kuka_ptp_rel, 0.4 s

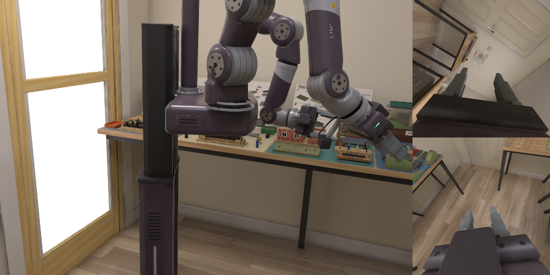R joints 49 19 27 122 -70 -45 15, 413 -366 282, 75 15 -64, 20 -98 0, 40. L joints -30 23 75 96 0 -100 -68, 410 -17 249, 86 -50 -7, 24 29 93, 60. Torso joints 830. Base. Camera 13 -1148 507, -1 97 -26, 100 2 3

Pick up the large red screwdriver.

R: PTP_REL {A1 -13.85, A2 -8.64, A3 1.66, A4 4.40, A5 22.10, A6 8.93, A7 0.30}
R: GRIP(66.1)
L: PTP_REL {A1 0.18, A2 -0.01, A3 0.06, A4 0.03, A5 -0.18, A6 -0.11, A7 -0.01}
SET_base({forward 0.0, left -0.1, turn_left -0.05})
